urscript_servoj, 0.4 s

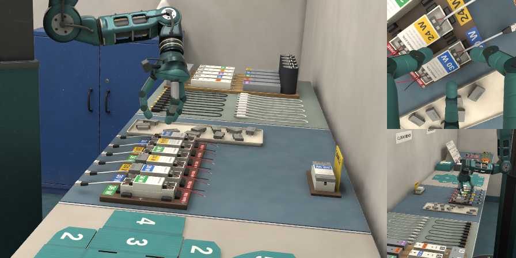R joints 17 -15 114 -47 -97 -107, 235 -146 89, -16 -7 -98, 15 98 -9, 57, tips 0 -36 153, 31 18 152, -32 19 153. Torso joints 828. Base. Camera -401 -1351 462, 49 82 -28, 86 -50 5
servoj([0.2886, -0.2573, 1.9834, -0.8124, -1.6926, -1.8753])
rq_move(157)
set_thumb([0.000, -0.036, 0.153])
set_index([0.031, 0.018, 0.152])
set_middle([-0.032, 0.019, 0.153])
set_torso([0.828])
set_base([0.000, 0.000, 0.0000])

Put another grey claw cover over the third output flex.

servoj([-0.1377, -0.1837, 1.8046, -0.9046, -1.8361, -1.4548])
rq_move(158)
set_thumb([0.000, -0.037, 0.153])
set_index([0.031, 0.018, 0.153])
set_base([0.000, 0.000, -0.0001])
